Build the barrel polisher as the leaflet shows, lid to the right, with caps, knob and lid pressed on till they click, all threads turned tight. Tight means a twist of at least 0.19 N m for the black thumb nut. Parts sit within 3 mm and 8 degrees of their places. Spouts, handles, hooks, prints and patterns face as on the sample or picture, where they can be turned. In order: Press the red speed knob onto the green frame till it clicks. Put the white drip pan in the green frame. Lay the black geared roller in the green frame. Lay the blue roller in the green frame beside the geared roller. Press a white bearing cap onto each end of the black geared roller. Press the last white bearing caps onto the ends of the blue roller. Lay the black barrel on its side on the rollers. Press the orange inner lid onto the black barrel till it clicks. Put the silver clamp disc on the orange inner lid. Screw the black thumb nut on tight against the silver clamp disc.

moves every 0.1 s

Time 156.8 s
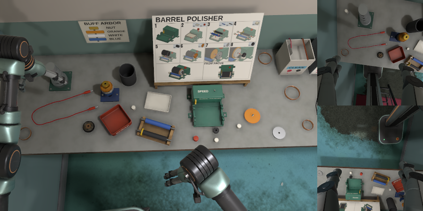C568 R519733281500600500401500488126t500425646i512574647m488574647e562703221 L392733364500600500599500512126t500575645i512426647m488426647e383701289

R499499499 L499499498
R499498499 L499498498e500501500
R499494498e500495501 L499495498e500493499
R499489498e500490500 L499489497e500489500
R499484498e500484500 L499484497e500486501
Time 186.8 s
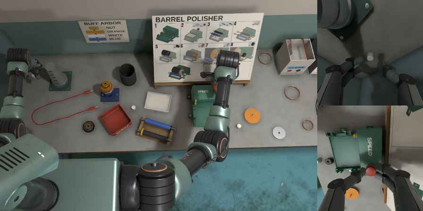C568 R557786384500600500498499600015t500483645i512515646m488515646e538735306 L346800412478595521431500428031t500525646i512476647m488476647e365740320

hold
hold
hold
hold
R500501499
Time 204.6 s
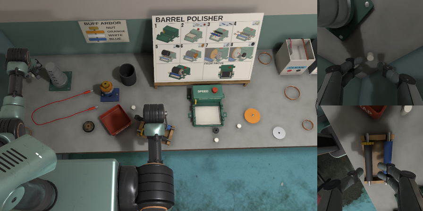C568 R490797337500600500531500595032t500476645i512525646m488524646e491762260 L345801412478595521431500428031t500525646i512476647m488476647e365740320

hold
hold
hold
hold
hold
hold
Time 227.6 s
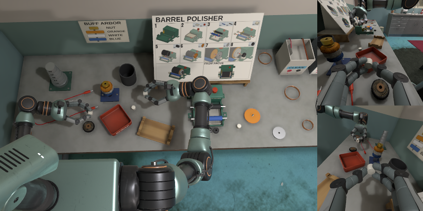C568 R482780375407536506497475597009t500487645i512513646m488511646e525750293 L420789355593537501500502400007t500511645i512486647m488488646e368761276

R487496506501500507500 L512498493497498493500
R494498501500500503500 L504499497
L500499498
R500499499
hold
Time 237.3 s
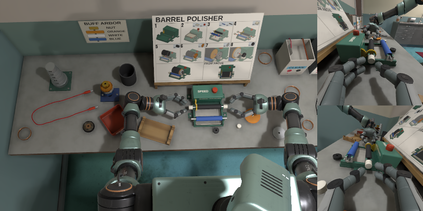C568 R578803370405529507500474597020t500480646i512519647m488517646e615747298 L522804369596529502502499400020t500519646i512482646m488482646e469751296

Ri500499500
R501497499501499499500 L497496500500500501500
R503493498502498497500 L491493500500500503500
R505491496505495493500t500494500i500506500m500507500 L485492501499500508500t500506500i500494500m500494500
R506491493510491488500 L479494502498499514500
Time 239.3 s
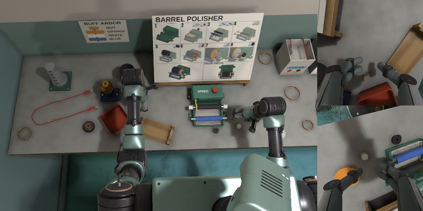C568 R584799352482597516403479516032t500475645i512524647m488524646e600761267 L478800372509600497522495403032t500525645i512476646m488476646e472752295

R499502484514486481500 L479498497497497520500
R499502486512489484500 L481499497497498520500
R500501489508492488500 L482500496498498520500
R501500494505495493500 L486500496499498517500
L490500496499498513500
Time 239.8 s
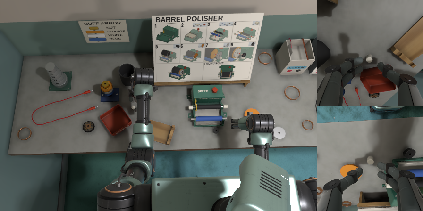C568 R585800347499595531400500498032t500475645i512524647m488524646e584761251 L468800371476597492527499404032t500525645i512476646m488476646e480751296

L493500497499498509500
R500500499
L500499499500500501500
L500499499
hold
hold
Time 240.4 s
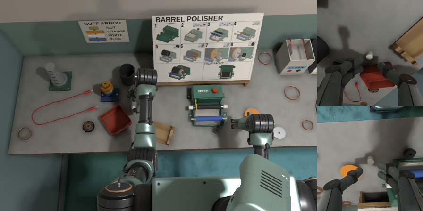C568 R585800347499595531400500498032t500475645i512524647m488524646e584761251 L466800370471595491528500404032t500525645i512476646m488476646e481751296

hold
R500500499
R500501499
hold
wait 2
R500502499 L500503499
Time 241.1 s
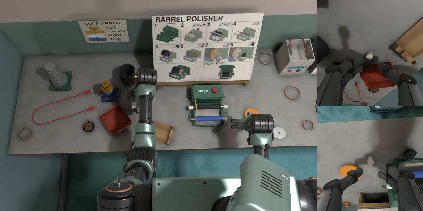C568 R585801347499595531400500498032t500475645i512524647m488524646e584761251 L466800370471595491528500404032t500525645i512476646m488476646e481751296

R500507499i500499500 L499508499t500498500i500502500m500502500
R500513499t500504499i500496499m500497499 L499514499t500496499m500503500
R500517499t500502500i500498500m500498500 L500517499t500498500m500502500
R500514499t500505499i500496499m500496499 L500514499500501500500t500495499i500503499m500503499
R500508499t500500501i500500501m500499500 L500509499t500500501i500501500m500500501
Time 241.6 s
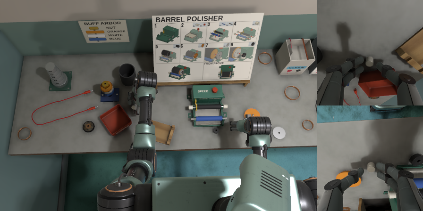C568 R585808347500595531400500498027t500478645i512521646m488522646e585761250 L466808370470595491528500404027t500522645i512478646m488478646e481751296

R500503499i500501500 Lt500501500m500500501
Rm500501501 L500500499m500499501
Ri500501500 Lt500501500
hold
Rt500505500i500496500m500496500 Lt500496500i500503500m500506499
Rt500506500i500495500m500495500 Lt500495500i500504500
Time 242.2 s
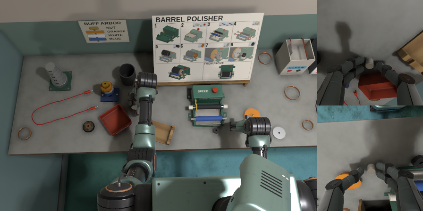C568 R585809347499595531400500498025t500479646i512521647m488521647e585761249 L466809370471595491528500404024t500521645i512479646m488480647e481751296

Rt500506500m500495500 Li500504500m500506499
Rt500506500i500495500m500495500 Lt500495500i500504500m500505500
Rt500506500i500495500m500495500 Lt500495500i500504500m500504500
Rt500506500i500495500m500495500 Li500504500m500504500
Ri500495500m500495500 Lt500495500i500504500m500505500
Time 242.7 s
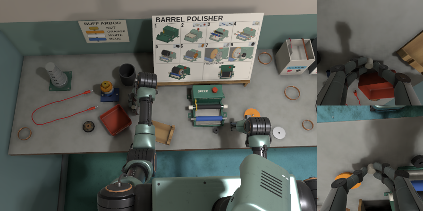C568 R585808347499595531400500498011t500487646i512515647m488515647e585761249 L466809370471595491528500404012t500515645i512485646m488486647e481751296

Rt500504498i500498499m500498499 Lt500501500i500504500m500501500
Rt500509495i500494497m500494497 Lt500499500i500501500
Rt500515492i500490495m500490495 Lt500494497i500504498m500505498
Rt500515492i500488495m500488495 Lt500487494i500507497m500509496
Rt500514494m500489496 Lt500486494i500508497m500510496
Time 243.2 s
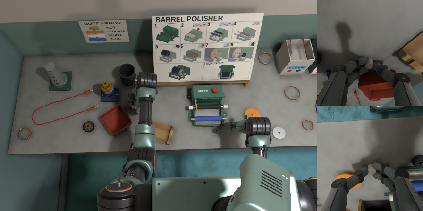C568 R585809347499595531400500498008t500489645i512514646m488513646e585761250 L466809370471595491528500404008t500513645i512486646m488488646e481751296

L500498499t500490496i500507497m500507497
R500495499 L500495499
R500490499 L500491499
R500482500498502502500 L502483499500500498500
R500478501495505505500 L505476499501500495500
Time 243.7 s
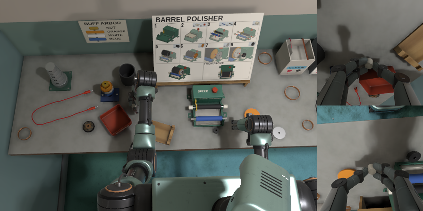C568 R585803347498596529400498500008t500489645i512514646m488513646e585761251 L467803370473596492527499404008t500513645i512486646m488488646e481751296

R500485503491509510500 L509480499501501489500
R500494504487513514500 L514488498501502484500
R501499504484515515500 L518494497502503482500i500508497m500508497
R502501504483516516500 L520496497502503481500i500507498m500507498
R501500504483517517500 L522497495502503481500i500508497m500507497
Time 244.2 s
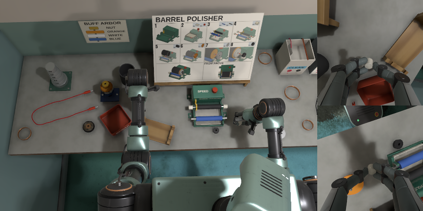C568 R585801349477597506408476530008t500489645i512514646m488513646e600761266 L477799370503600496522495403008t500513645i512486646m488488646e476752294

R501500504483517516500 L523497494503502480500t500489496i500509497m500509497
R501500504484516516500 L524499493503502480500t500491496i500507497m500507497
R500500503484516516500 L523500493503503481500t500490496i500508497m500508497
R500500504483516517500 L524500492502503480500t500491496i500507497m500507497
R500500504484516517500 L525500492502503480500t500490496i500508497m500508497
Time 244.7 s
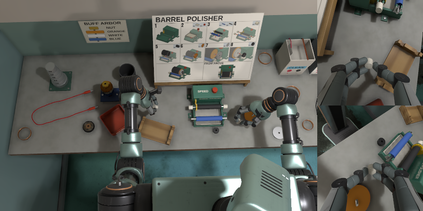C568 R584802351447584488431466565008t500489645i512514646m488513646e613756278 L491798367538592499515493401008t500513645i512486646m488488646e470755288

R500500503484516516500 L525501492503503480500t500488495i500510496m500509496
R499500502483517516500 L524501491503502480500t500491497i500507498m500507498
R499500502484516516500 L524501490503502480500t500490496i500508497m500508497
R498500502484516516500 L525501490503502481500t500491497i500507498m500507498
R497501503484516516500 L524502489503502481500m500507497
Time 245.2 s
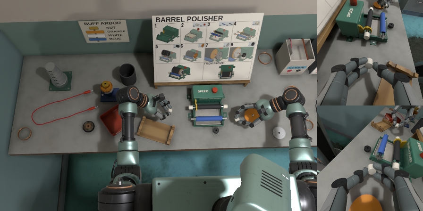C568 R583802353421559485465476591008t500489645i512514646m488513646e619753283 L506799362569573501508494401008t500513645i512486646m488488646e467758282

R496502502484516515500 L524502490503502480500
R493503502484516516500 L523503489503502480500t500491496i500508497m500508497
R491504501484516515500 L523504488503502480500
R491504501487513512500 L522507487503502481500
R493503500492509508500 L520509487504501482500
